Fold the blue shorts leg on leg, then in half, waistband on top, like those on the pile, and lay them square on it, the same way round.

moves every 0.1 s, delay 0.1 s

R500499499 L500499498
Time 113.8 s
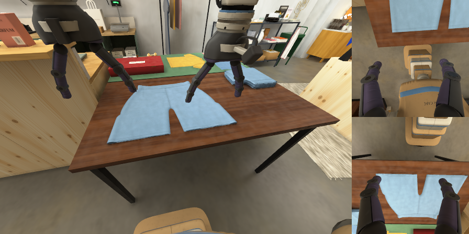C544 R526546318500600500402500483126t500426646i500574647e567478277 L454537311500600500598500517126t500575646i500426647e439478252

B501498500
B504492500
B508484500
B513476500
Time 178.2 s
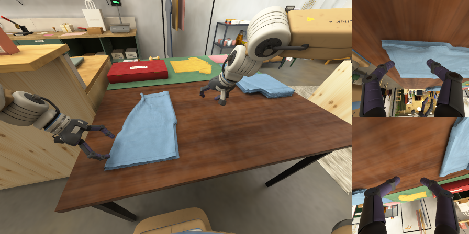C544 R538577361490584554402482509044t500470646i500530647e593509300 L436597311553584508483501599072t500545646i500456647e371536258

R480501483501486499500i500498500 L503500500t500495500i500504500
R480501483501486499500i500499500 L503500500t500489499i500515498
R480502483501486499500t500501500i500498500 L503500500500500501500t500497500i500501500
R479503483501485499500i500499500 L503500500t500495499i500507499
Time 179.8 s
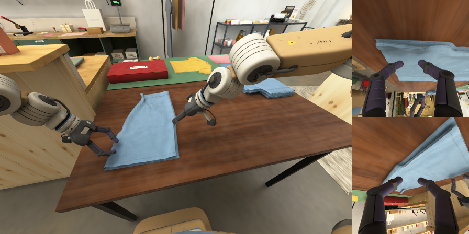C544 R503585335454583532433492426033t500475646i500523646e587513304 L439601313550586508483500599031t500525645i500477645e374537262

R488506489501484499500i500500501 L502501499t500501501i500498501
R489507489501484499500i500501500 Li500499500
R490506491501485499500i500499500 L501501500i500501500
R491506491501485499500t500501500 L502501500t500496499i500506499
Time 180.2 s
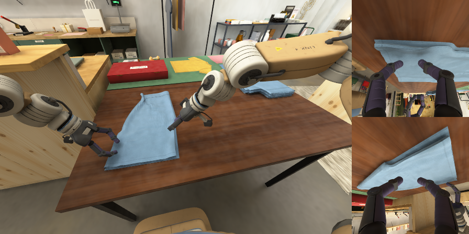C544 R497589330450584522453495412032t500475646i500523647e585515306 L439602313549587508483500599033t500525646i500476646e374537262

R492507492501486499500 L502501499t500499500i500501500
R492507492501486499500t500501500 L501501499t500496499i500505499
R493507492501486499500i500499500 L501501499t500500501i500500501
R494508493501487499500t500501500 L501501499i500498500
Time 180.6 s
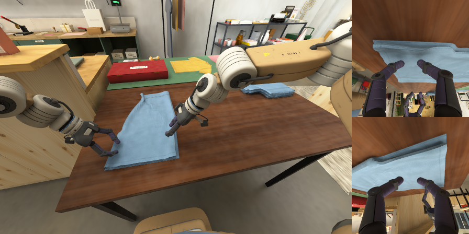C544 R493592326448585512473497404030t500476646i500523647e582518308 L440603313549587509483500599027t500523646i500479646e374538263

R494509494501488499500e490502502 L501501499i500498501
R495510495501488499500e490505503 L501501499
R496510495501489499500i500499500e490506503 L501500499t500499499
R497511495500489499500t500501500 L502500499
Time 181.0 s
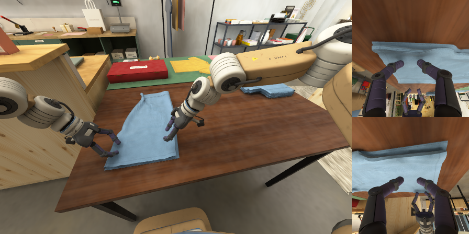C544 R490596324448585503492498400028t500477646i500522647e578519309 L440604313549587509483500599029t500523647i500478647e374538263

R497511496500490499500 L501501499t500499500i500501500
R497510497501491500500 L501501499
R498509497501492500500i500499500 L501501499
R499508496501492500500
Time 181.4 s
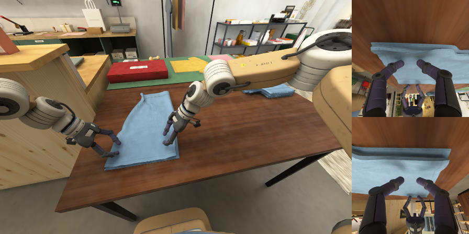C544 R488602322449586495507499400027t500478646i500521646e575522310 L440604313549587509483500599027t500522646i500478647e374538263

R499507497501493499500 L501500499
R500508498 L501503499
R501507499500499500500 L501506499
R501504499 L501504499
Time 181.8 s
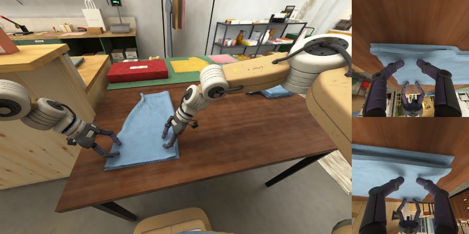C544 R488606321451587492517500401026t500478646i500521646e572524311 L440606313549587509483500599027t500522646i500479647e375539263

hold
R501499499
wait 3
R502499499 L502498500
R503499499 L503498500
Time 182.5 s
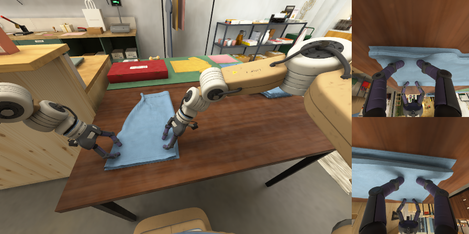C544 R488607321451587491517500401026t500478646i500521646e572525311 L440607313549587509483500599026t500522646i500479647e374540263

hold
Ri500501500
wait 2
R501500500 L501499499
R501501499 L501500499
R501502499 L501502499
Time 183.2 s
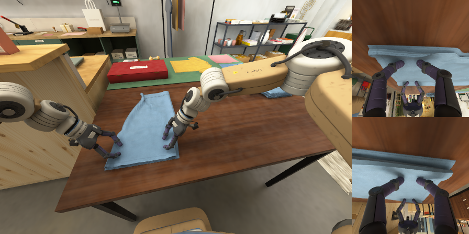C544 R488607322451587491517500401026t500478646i500521646e573525311 L441607313549587509483500599026t500522646i500479647e375540263

R501503499 L501502499
R501503499 L501502499
Ri500500501
hold
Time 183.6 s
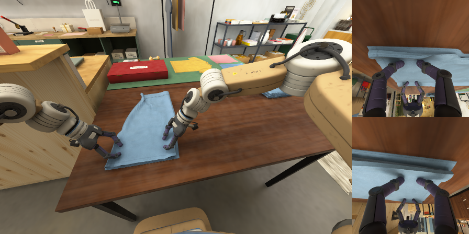C544 R488608322450586491517500401026t500479646i500521646e572526311 L441608314550586509483500599026t500522646i500479647e375540264

Rt500503499i500495499 L501502499
Rt500507498i500490497
hold
Rt500505499i500494498 L501501498
R502502497t500502500i500499500 L501501497
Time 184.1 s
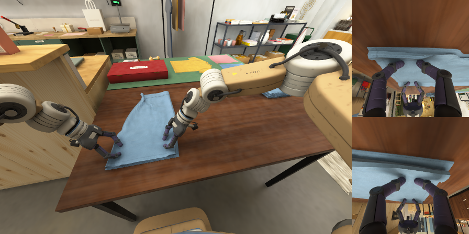C544 R488608322450586492517500401016t500482644i500515644e572526311 L441608314550586509483500599026t500521646i500479647e375541264

R502502495t500501501i500501501 L501501496
R502502494t500500501i500502502 L501501495i500499500
R502502492 L502501494
R503503491i500502501 L502502492
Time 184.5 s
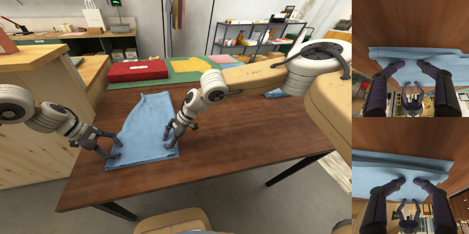C544 R488608321450586492517501401016t500481645i500514645e573525311 L441608313550586509483499599025t500522646i500480646e374541263

R503503491 L502502492t500499499
R503502492 L502501492i500497501
R502503491i500503501 L502501492i500496501
R502503492 L501501492
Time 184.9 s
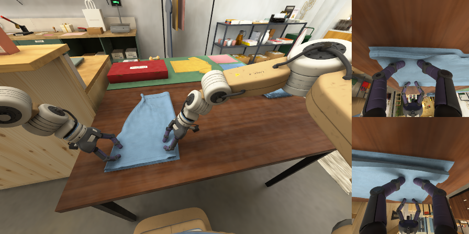C544 R489608319450586492517501401017t500481646i500514645e574525311 L441608311550586509483499599025t500523646i500481646e373541262

R502502493 L501501494t500498500i500495501
L501501496t500499500i500497501
Lt500497499i500504499
Lt500494498i500510497
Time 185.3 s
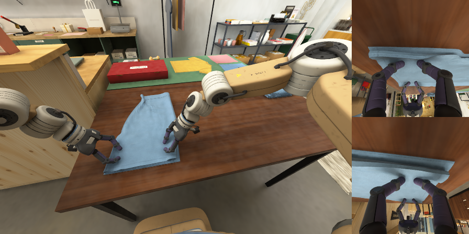C544 R489608317450586492517501401018t500481646i500515645e574525311 L441608309550586509483499599026t500522646i500480646e373541261

Lt500492498i500512497
Rt500501500 Li500509498
L501501498i500504499
Lt500497500i500501501
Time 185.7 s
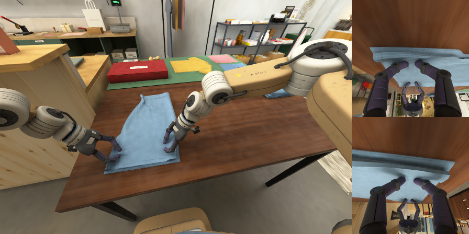C544 R489608317450586492517501401018t500481646i500515645e574525311 L441608309550586509483500599013t500518644i500489644e373541261

Lt500498500i500499501
Lt500499501i500498502
R502503496 L501502496i500498501
R502502493 L501501494i500498501
R503502491 L502501492t500499500
R503502491 L502502492i500498501
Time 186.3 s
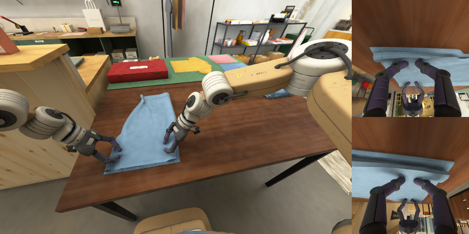C544 R489608316450586492517501401018t500480646i500515645e575525311 L442608308550586509483499599014t500519646i500488645e372541260

R503502491 L502501491
R503502490 L502501490
R503502489 L502501489t500499500i500498501
R503502489 L503501489
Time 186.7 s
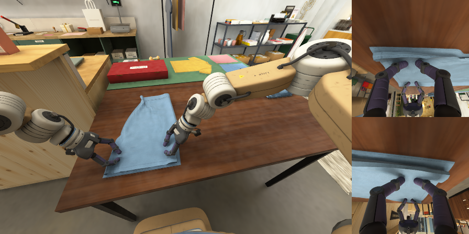C544 R490608313450586492517501401019t500480646i500515645e575525311 L442608305549586509483499599015t500519646i500487645e371542259

R503502489 L503501489
R503502488 L502501488i500498501
R503502487 L502501488
R503502487 L503501487
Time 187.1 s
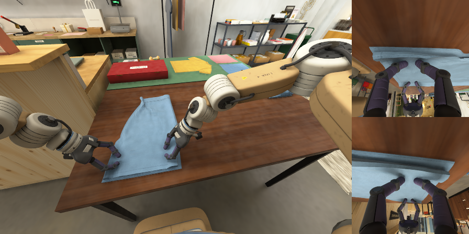C544 R490608310450586492517501401019t500480646i500515645e576525311 L443608301549586509483499599015t500519646i500487645e370542257

R503502487 L503501487
R503502487 L503501487
R503502487 L503501487
R503502486 L503501487
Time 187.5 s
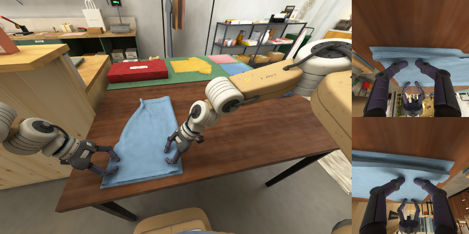C544 R491608305450586492517501401019t500480646i500515645e577525311 L443608297549586509483499599015t500519646i500487645e368542255

R503502486 L503501487
R504502486 L503501486
R504502487 L503501487
R503502487 L503501487
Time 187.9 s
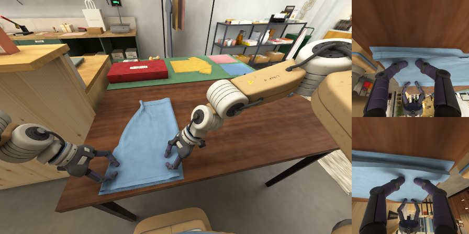C544 R492608301450586492517501401019t500480646i500515645e577525311 L444608292549586509483499599015t500519646i500487645e367543253

R503502487 L503501487
R503502487 L503501487
R503502487 L502501488
R503502488 L502501488
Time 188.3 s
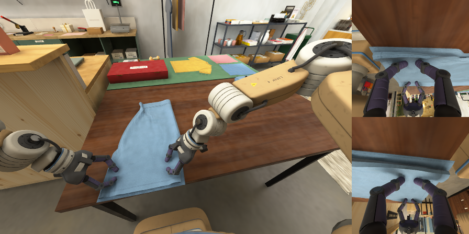C544 R493608296450586492517501401019t500480646i500515645e577525311 L445608287549586509483499599015t500519646i500487645e366543251

R503502488 L503501488
R503502488 L503501489
R503502489 L502501490
R503502490 L502501490
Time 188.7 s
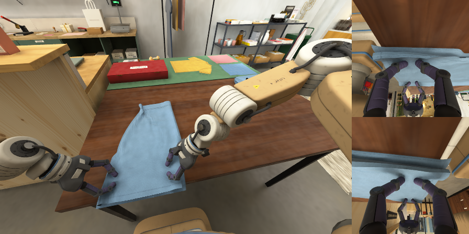C544 R493608292450586492517501401019t500480646i500515645e577525311 L446608284550586509483499599015t500519646i500487645e365543250

R503502490 L502501491
R502502491 L502501491
R502502491 L502501492
R502502492 L502501493
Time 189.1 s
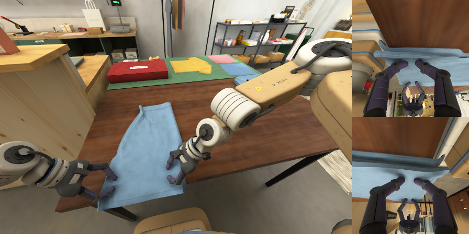C544 R494608289450586492517501401019t500480646i500515645e576525311 L446608280550586509483499599015t500519646i500487645e365543249

L501501495
hold
hold
hold
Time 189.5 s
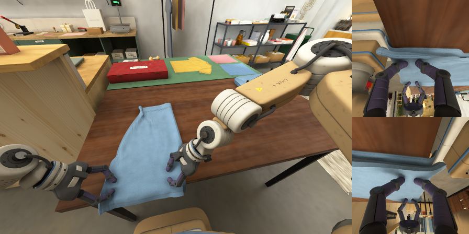C544 R494608288450586492517501401019t500480646i500515645e576525311 L447608279550586509483499599015t500519646i500487646e365543248

hold
hold
hold
hold
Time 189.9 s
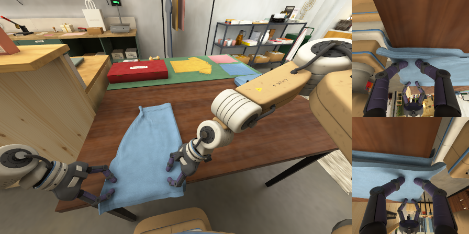C544 R494608288450586492517500401019t500480646i500515645e576525311 L447608279550586509483499599015t500519646i500487646e365543248

hold
hold
hold
R501495498 L501493499499500501500
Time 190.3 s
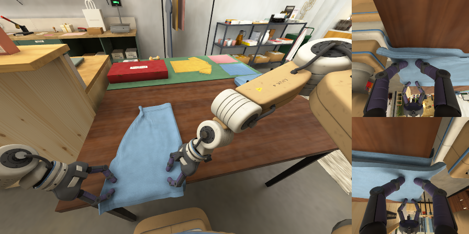C544 R494608288450586492517500401019t500480646i500515645e576525311 L447608279550586509483499599015t500519646i500487646e365543248

R501488499 L500486500
R500484502t500501500i500503501 L501483503499500500500
R500485504t500497500i500505501 L501485506
R500487509t500496500i500506500 L503487511t500501500i500498500
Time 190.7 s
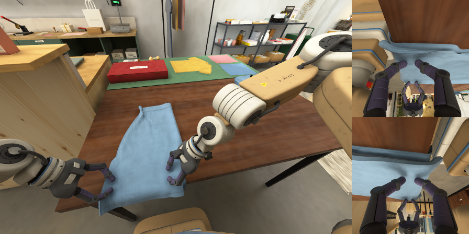C544 R494604288451587491517500401019t500481646i500517646e577522310 L446604280549587508483500599016t500518646i500486646e365541249

R500488515t500495500i500506500 L505488516t500503500i500494500
R499488521 L507489522t500506500i500491500
R499489525t500496500i500504500 L509490527
R499491529 L511491531t500505500i500494500
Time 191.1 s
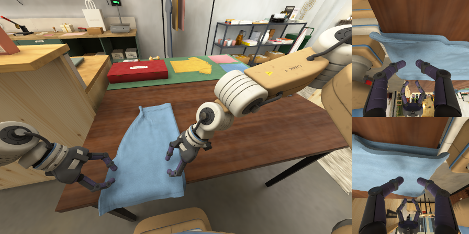C544 R493599295451587491517500401031t500476646i500523646e579519309 L448599287549587508483501599024t500521646i500481646e368538254

R499492533500500500500t500497500i500503500e501497499 L513492534t500505500i500495500
R499495534t500498500e499498500 L512494536
R499497533t500498500i500502500e496501501 L511496535t500503500i500496500
R498498531i500502500e494503502 L510498534
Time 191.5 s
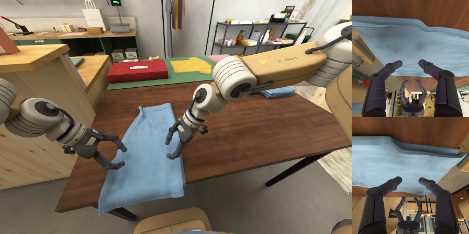C544 R493596309451587491517499402037t500473646i500527646e580518308 L453596302549587507483501599037t500527646i500474646e376536264

R498498530t500498500i500502500e491502502 L510498532t500502500
R498499530i500502500 L509498532i500499500
R498499530t500498500i500502500 L509499532t500502500i500498500
R499499529 L508499532
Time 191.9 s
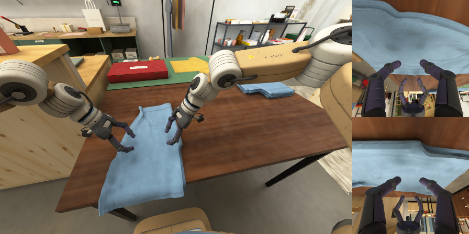C544 R492596323451587491517499402041t500471646i500529646e577519309 L457596316549587507483502599041t500529646i500471646e385535273

R499499528t500498500i500502500 L508498530t500502500i500498500
R498499527 L508498529
R498498526t500498500i500502500 L507499528t500502500i500498500
R498498524 L506499526t500501500
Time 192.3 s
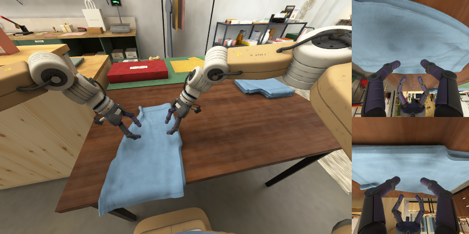C544 R491596335451587491517499402045t500469646i500531646e571520310 L461596330549587507483501599045t500531646i500470646e396533280

R498499523i500502500 L506499525t500501500i500498500
R498499520t500499500i500501500 L505499522
R499499519t500499500i500501500 L505499520t500501500
R499498516 L504499517
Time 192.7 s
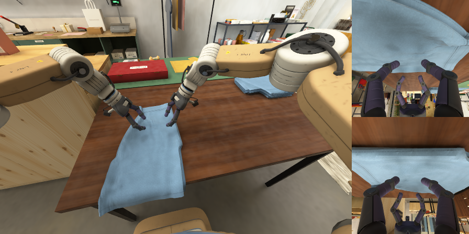C544 R490596346451587490517499402048t500467646i500532646e563522310 L463596342549587507483501599048t500533646i500468646e409530284

R499498513 L503498514
R499499507 L502498507
L501498501
hold
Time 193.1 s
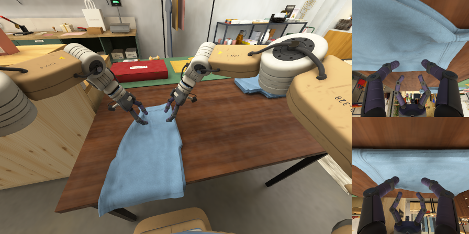C544 R489596352451587491517499402049t500467646i500532646e557524309 L464596348549587507483501599049t500533646i500468646e421529287

hold
hold
hold
R501499498 L500500496
R501499497 L499500494
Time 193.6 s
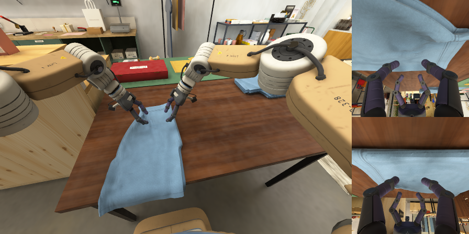C544 R489596352451587491517500401049t500467646i500532646e557524310 L464596349549587508483501599049t500533646i500468646e422529287

hold
hold
hold
B501500500
B506500500
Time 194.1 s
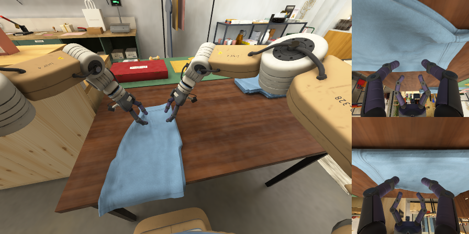C544 R490596352451587491517500401049t500467646i500532646e558523310 L464596348549587508483501599049t500533646i500468646e420530287

B514500500
B522500499
B529500499
B532500499
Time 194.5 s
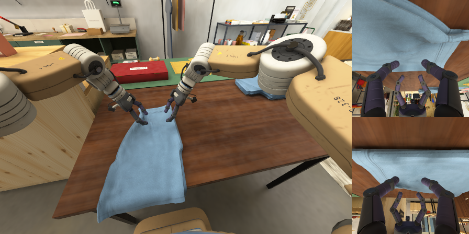C544 R489596353451587491517500401049t500467646i500532646e557524310 L464596348549587508483501599049t500533646i500468646e420530288

B534500499
B533500499
B529500499
B522500500
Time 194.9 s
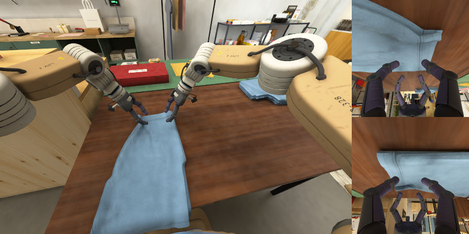C544 R490596352451587491517500401049t500467646i500532646e558524309 L464596348549587508483501599049t500533646i500468646e420530287

B514500500
B505500500
L501498495
hold
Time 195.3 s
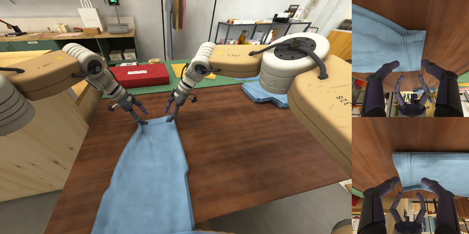C545 R490596351451587491517500401049t500467646i500532646e558523309 L464596347549587508483501599049t500533646i500468646e420529286

hold
hold
hold
hold
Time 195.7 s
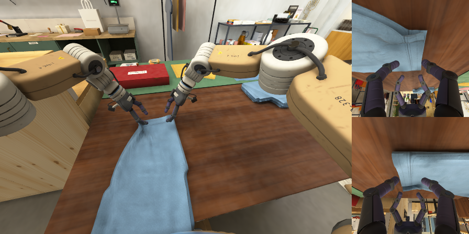C544 R489596352451587491517500401049t500467646i500532646e558524310 L464596348549587508483501599049t500533646i500468646e420530287

R500501497 L501502494
R500505496 L501505492
R499508496 L501508491
R499509496 L501509491501500500500
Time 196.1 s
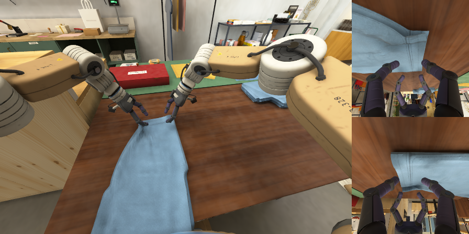C544 R489597352451587491517500402049t500467646i500532646e558524310 L465597347549587508483501599049t500533646i500468646e418531287

R500511496 L501510493
R501512497501500500500 L500511495
R501511498 L500511497
R500510497 L500511497
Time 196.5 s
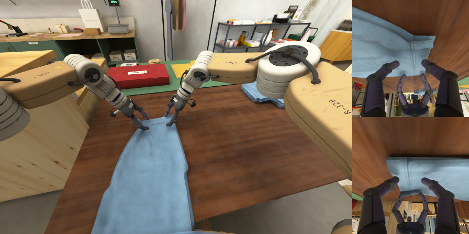C544 R489603351451587491517500401049t500467646i500532646e559527311 L465602345549587509483500599049t500533646i500468646e414534286

R500509498 L500510497
R501506498 L500507497
R501503498 L500504497
hold
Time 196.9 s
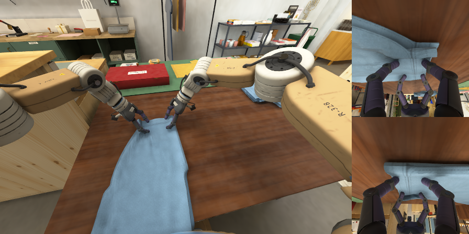C544 R489607351451587492517500402049t500467646i500532646e559530311 L465607345549587509483500599049t500533646i500468646e413537286

hold
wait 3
L500498499
hold
hold
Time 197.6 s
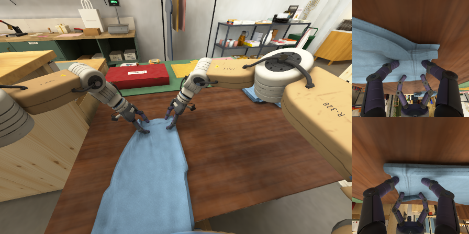C544 R489607351451587492517500401049t500467646i500532646e559530311 L465607345549587509483500599049t500533646i500468646e413537286

hold
L500500498t500501500
R501501498 L500501498
R501503498 L501502498
R501503499 L501502498
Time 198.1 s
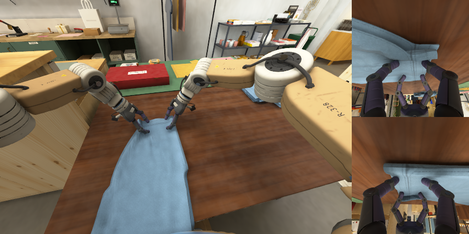C544 R489608351451587492517500401049t500467646i500532646e559530311 L465607345549587509483500599049t500533646i500467646e414537286

R501504499 L500502497t500501501
hold
Rt500499500i500501501
L500502498i500499501
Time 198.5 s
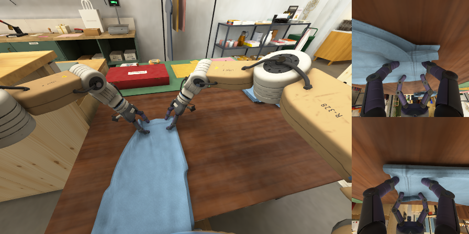C544 R489608351450586492517500402049t500467646i500532646e558531312 L465608345549587509483499599049t500534646i500468646e413538287

hold
Ri500502501
hold
R501502498t500499501
Rt500503500i500496500 Lt500497499i500504499
R501503497t500510498i500486497 L501502496t500493499i500510498
R501503496t500519495i500473492 L501502495t500486497i500520495
R501502496t500526491i500463486 L501502495t500479494i500530490
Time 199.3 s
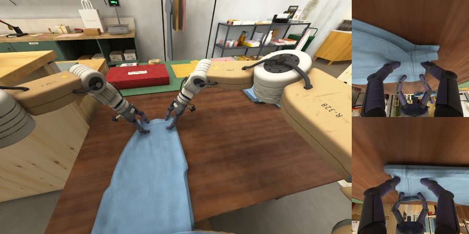C544 R489608351451586491517500402038t500472645i500527645e558531311 L465608345549587509483499599041t500530645i500472646e413538287

R501501496t500522493i500469488 L501501495t500476492i500531487
R502501497t500511497i500484495 L500501495t500485496i500517494
Rt500507499i500490498 L500501495t500495499i500506499
R503502496t500500501i500500501 L500500495t500503502i500496503
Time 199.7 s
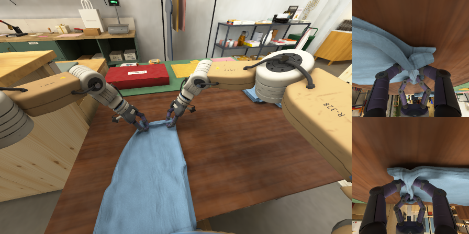C544 R489608350450586492517501402008t500485642i500509641e560531311 L465609344549587509483499599002t500512641i500494639e412538286

R502503495t500494503i500510504 L500501495t500509504i500486506
R502503495t500492503i500514505 L500501495t500510504i500483507
Rt500494503i500512505 L500501495i500487505
R501503496t500495503i500511505 L501503495t500508503
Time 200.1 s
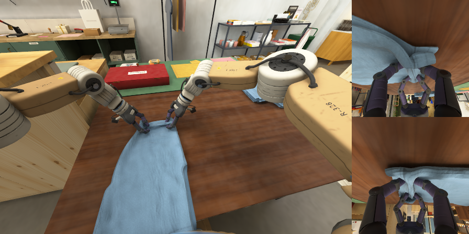C544 R489608349450586492517501402019t500481644i500516644e561530312 L465608343549587509483499599019t500518644i500482645e410538286

R501503496t500500501i500501502 L501503496t500502502i500502500
R501504495t500508498i500489497 L501503496t500496499i500510497
R501504495t500517493i500477490 L501503495t500488496i500520492
R502503495t500521491i500473487 L501503494t500479491i500530484
